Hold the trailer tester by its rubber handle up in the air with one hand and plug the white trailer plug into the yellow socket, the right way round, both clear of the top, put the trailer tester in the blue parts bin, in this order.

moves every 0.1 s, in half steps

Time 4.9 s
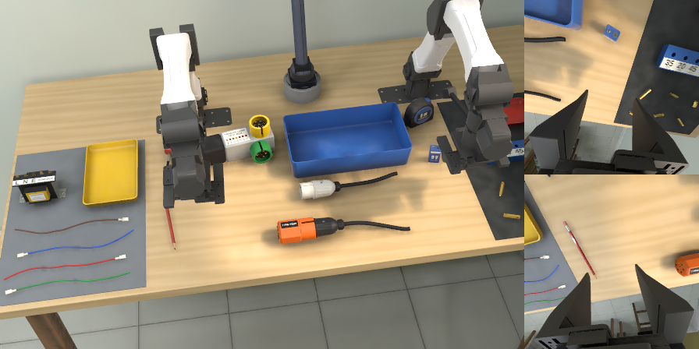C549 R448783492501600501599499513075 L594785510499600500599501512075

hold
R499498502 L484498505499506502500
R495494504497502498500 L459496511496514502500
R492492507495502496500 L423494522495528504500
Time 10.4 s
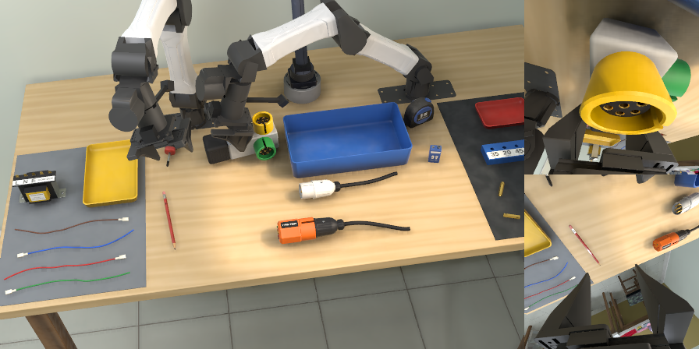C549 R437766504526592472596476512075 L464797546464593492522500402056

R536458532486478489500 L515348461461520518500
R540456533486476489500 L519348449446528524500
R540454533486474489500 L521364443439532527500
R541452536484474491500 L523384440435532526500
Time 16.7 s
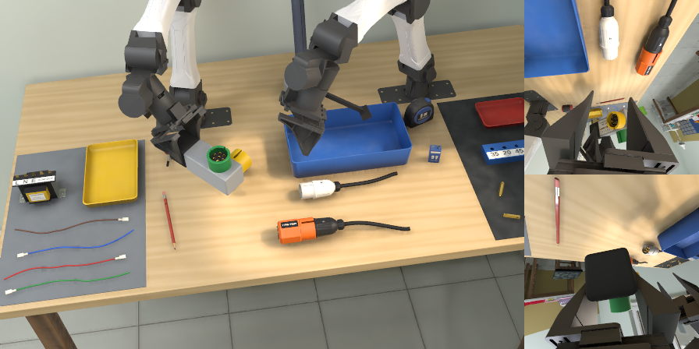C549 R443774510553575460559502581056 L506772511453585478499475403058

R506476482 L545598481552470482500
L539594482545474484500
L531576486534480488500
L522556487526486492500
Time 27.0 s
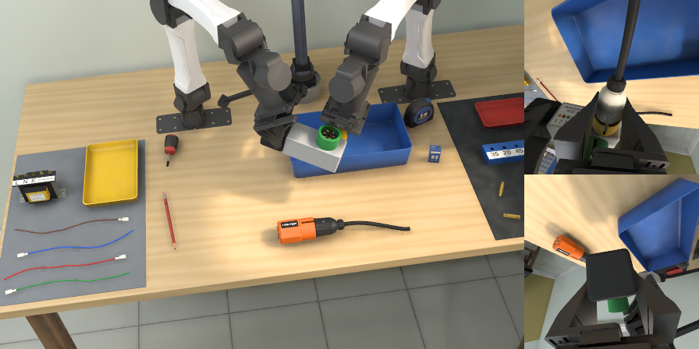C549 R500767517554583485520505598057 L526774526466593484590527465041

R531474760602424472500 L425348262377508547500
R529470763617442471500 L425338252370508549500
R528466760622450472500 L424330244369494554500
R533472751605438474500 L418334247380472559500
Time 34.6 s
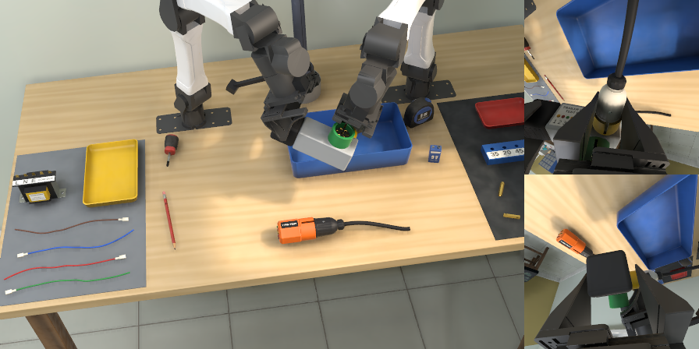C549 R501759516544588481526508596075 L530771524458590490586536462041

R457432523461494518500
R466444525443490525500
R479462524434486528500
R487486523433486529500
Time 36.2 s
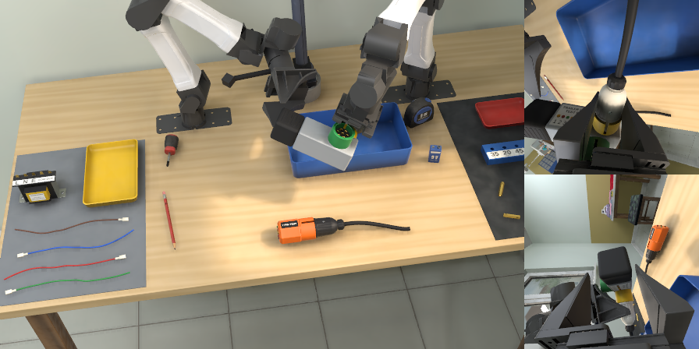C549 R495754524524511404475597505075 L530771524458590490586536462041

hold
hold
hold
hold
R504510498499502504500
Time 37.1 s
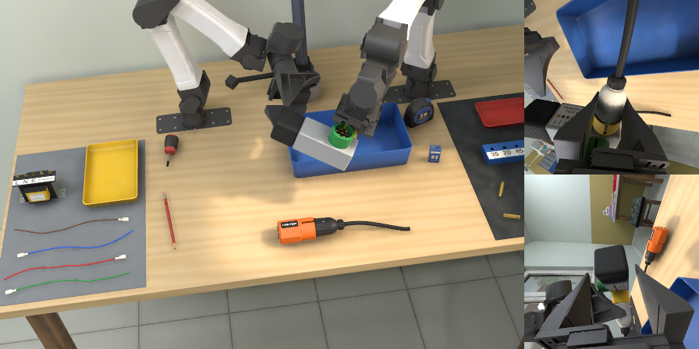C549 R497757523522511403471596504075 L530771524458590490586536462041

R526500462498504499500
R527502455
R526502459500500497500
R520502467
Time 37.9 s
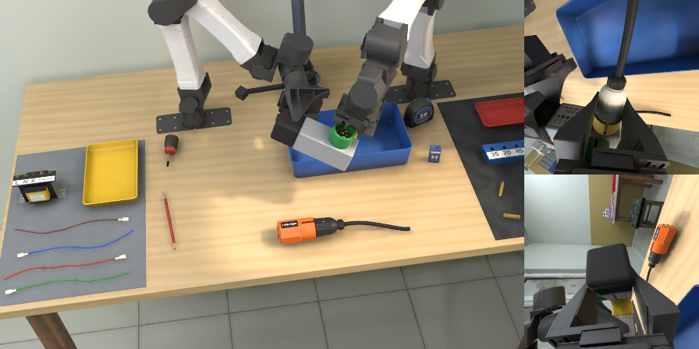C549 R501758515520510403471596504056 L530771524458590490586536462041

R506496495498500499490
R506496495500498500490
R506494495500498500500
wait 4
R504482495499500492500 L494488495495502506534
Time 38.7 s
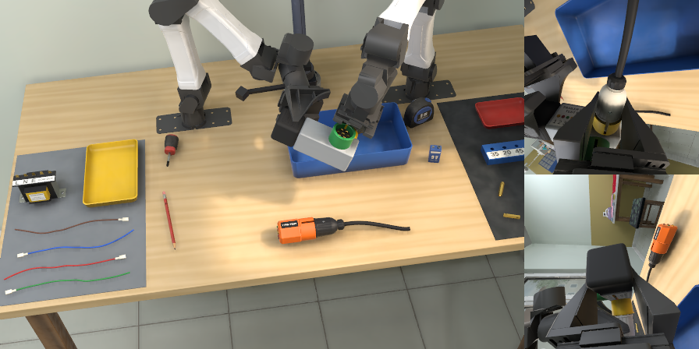C549 R502758515520510403472596504056 L531771524458590489586535462041

R504470495496502485500 L501496498499500502500
R504466495496502482500 L507476498492498504500
R504466495 L516446495482494507500
L539414485472484511500
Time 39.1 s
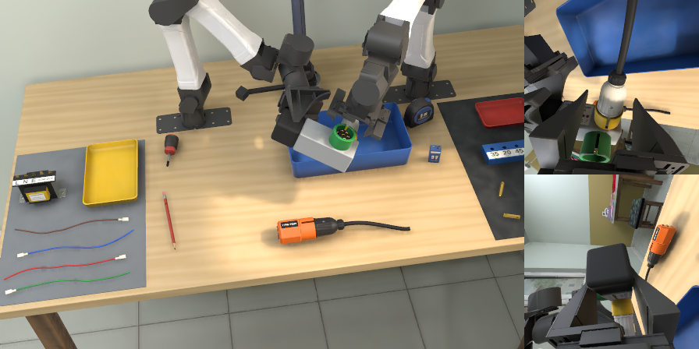C549 R501758515520511403470595504056 L532769524457589487586535462075

R504466495499502479500 L563396473463476512500
R507468498505500476500 L592408455464466511500
R507466500517500471500 L613432440470458507500
R508460506532498464500 L628456431476454505500
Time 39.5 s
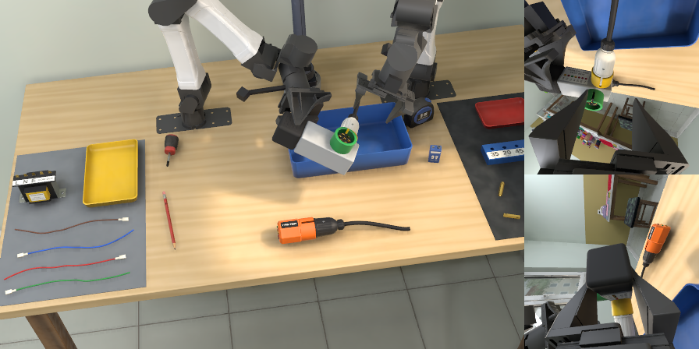C549 R502761515521517404468594509056 L545755518457583464590534471075

R507454510544498458500 L636468430478454503500
R508450513551498456500 L640474431479454501500
R508452513554498456500 L639476432480454503500
R508452513553500457500 L627478438483458502500
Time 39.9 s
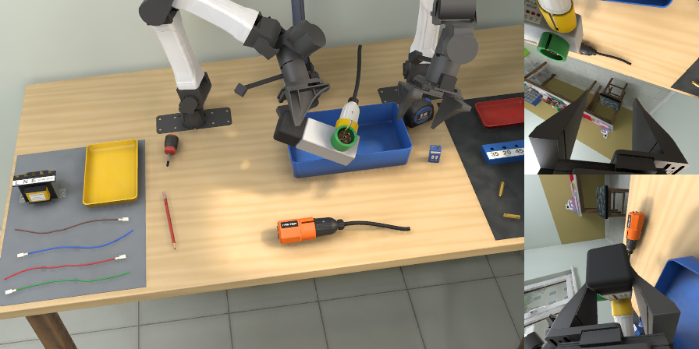C549 R504762518528545415475589538056 L568752506469578445594533493075

R510456513553500460500 L611478443485462504500
R515458516553500460500 L586480453488472503500
R521462519553500460500 L562486462490480503500
R529470522552498462500 L537492475494488501500
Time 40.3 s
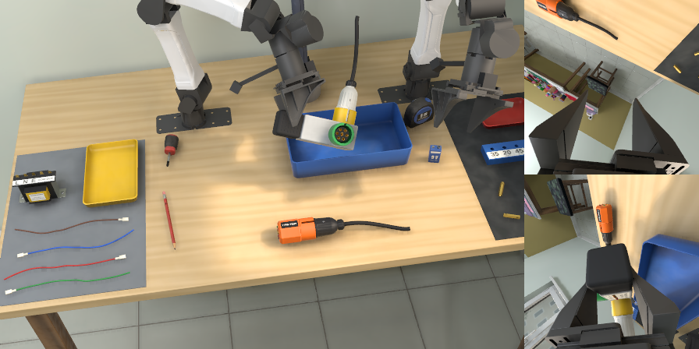C549 R504763523536569437481571568056 L584749498479573435594533508075

R537480523551498463500
R548496529552498464500
R557508534554496466500
R566520542554494466500
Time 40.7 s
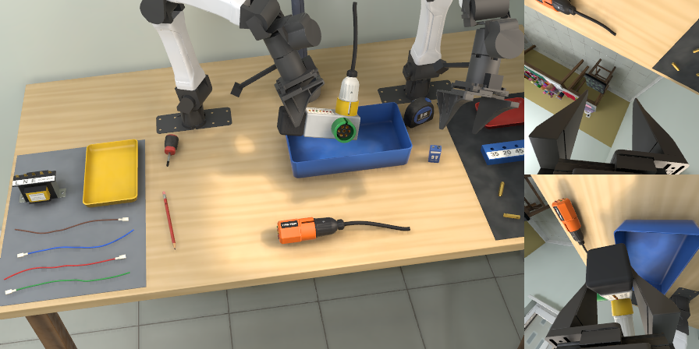C549 R507768530544583466485545588056 L586749498480573435594533509075

R572526544553494467500
R571524542547494468500
R567522534540496470500
R557514524531496473500
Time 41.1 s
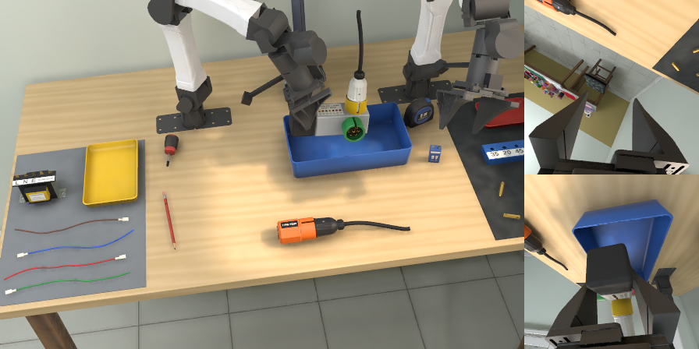C549 R514777539553585494485516598056 L586749498480573435594533509075

R551506516521496476500
R542494507511498478500
hold
hold
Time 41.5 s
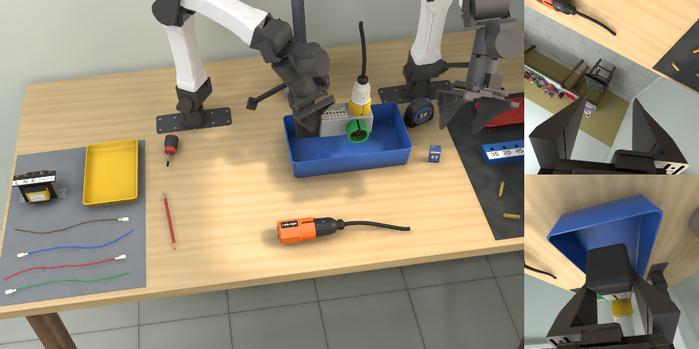C549 R516781542555584503485506599056 L586749498480573435594533509075

hold
hold
R539496492497498480500
R543522493499496479500
R548546493
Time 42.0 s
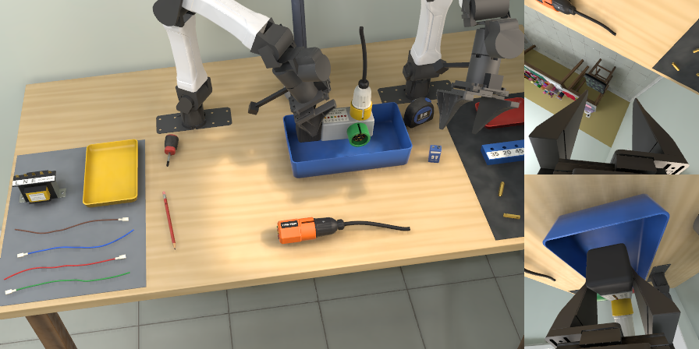C549 R517786542555583504485506599056 L586749498480573435594533509075

R551554496
R551548496499496479500
R551534496499494479500
R547516498
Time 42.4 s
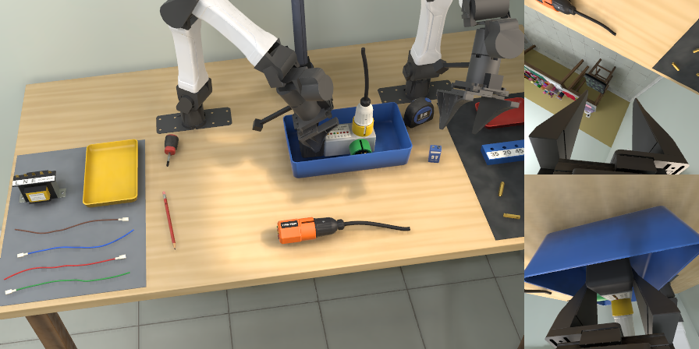C549 R519799542556583505485505599056 L586749498480573435594533509075

R541504499499494482500
R523502500500496490500
R503508502500498500500
R498510503500500503500
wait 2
R500504500500500500519
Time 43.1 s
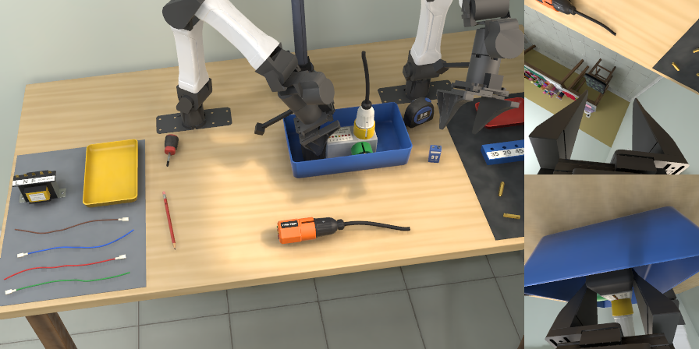C549 R520800542556583505485505599056 L586749498480573435594533509075

R497498498
R492476497
R482446497
R466404492
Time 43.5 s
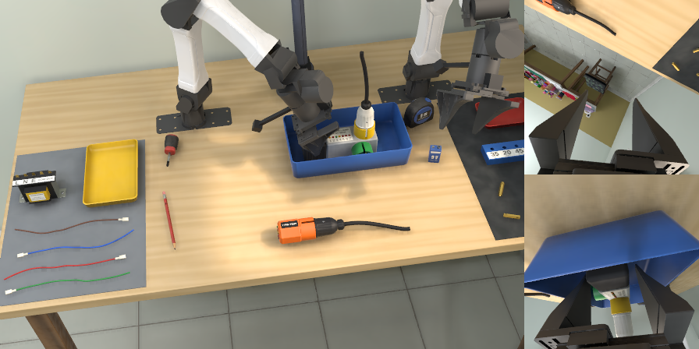C549 R517797542554584506484504599075 L586749498480573435594533509075

R449374481
R429370468496500495500
R409384461497500498500
R404406457
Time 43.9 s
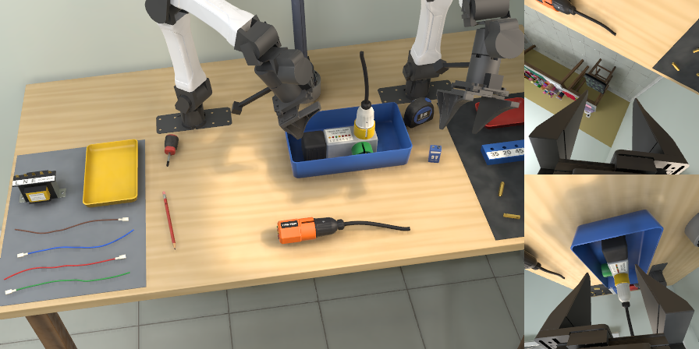C549 R505778536555583504485506599075 L586749498480573435594533509075

R412424463
R430440470498498499500
R448454476
R469468484
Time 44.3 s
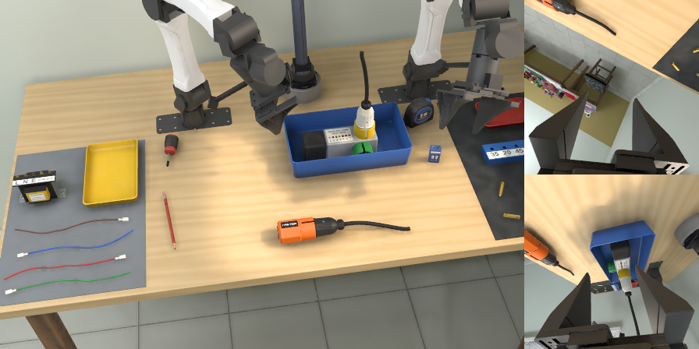C549 R494770531554584504484505599075 L586749498480573435594533509075

hold
hold
hold
hold
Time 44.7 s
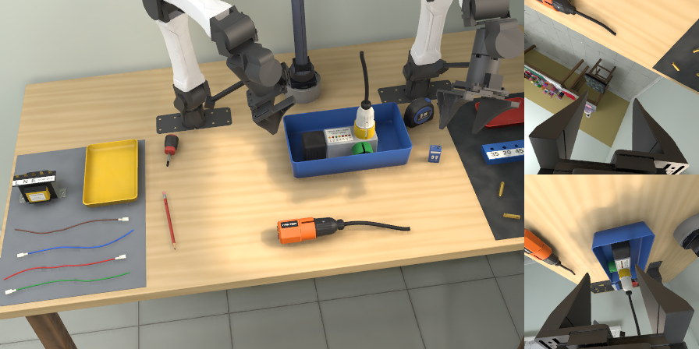C549 R493769531554584504484505599075 L586749498480573435594533509075

hold
hold
hold
hold
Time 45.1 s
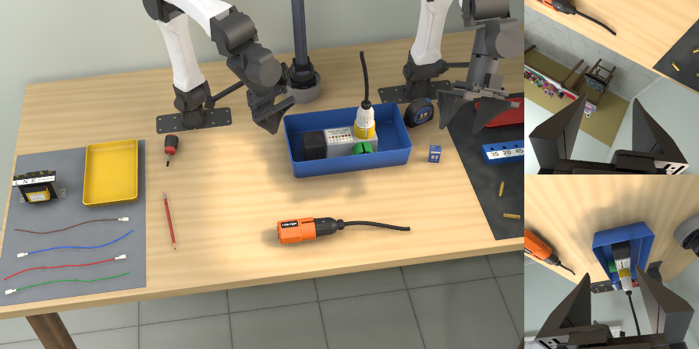C549 R493769531554584504484505599075 L586749498480573435594533509075

hold
hold
hold
hold
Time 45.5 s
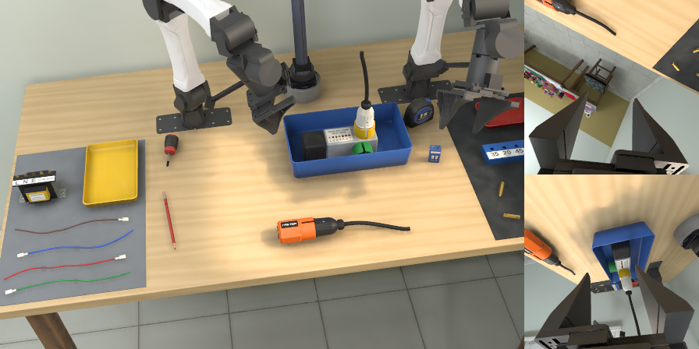C549 R493769531554584504484505599075 L586749498480573435594533509075

done
